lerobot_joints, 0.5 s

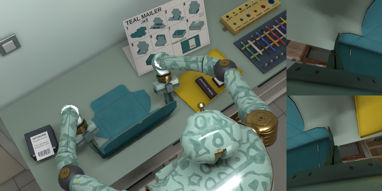R joints 74 26 -93 61 149 -118 84, 429 -175 75, -61 16 -77, -20 -98 -5, 2. L joints 67 27 -76 59 146 -137 92, 436 215 80, -62 -11 -78, 15 -99 3, 2. Torso joints 384. Base. Camera -100 333 1570, 38 -26 -89, -57 -82 -1
{"right_j1.pos": 74.2, "right_j2.pos": 25.8, "right_j3.pos": -93.3, "right_j4.pos": 61.1, "right_j5.pos": 149.1, "right_j6.pos": -117.9, "right_j7.pos": 84.0, "right_grip.pos": 2, "left_j1.pos": 66.9, "left_j2.pos": 27.5, "left_j3.pos": -75.9, "left_j4.pos": 59.4, "left_j5.pos": 145.6, "left_j6.pos": -136.6, "left_j7.pos": 91.9, "left_grip.pos": 2, "t1.pos": 383.8, "forward.pos": 0.0, "left.pos": 0.0, "turn_left.pos": 0.0}

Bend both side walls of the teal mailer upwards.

{"right_j1.pos": 71.5, "right_j2.pos": 43.0, "right_j3.pos": -88.9, "right_j4.pos": 101.3, "right_j5.pos": 104.0, "right_j6.pos": -88.6, "right_j7.pos": 92.1, "right_grip.pos": 3, "left_j1.pos": 51.5, "left_j2.pos": 44.2, "left_j3.pos": -60.3, "left_j4.pos": 101.5, "left_j5.pos": 103.6, "left_j6.pos": -109.4, "left_j7.pos": 90.2, "left_grip.pos": 3, "t1.pos": 384.3, "forward.pos": 0.0, "left.pos": 0.1, "turn_left.pos": 0.0}
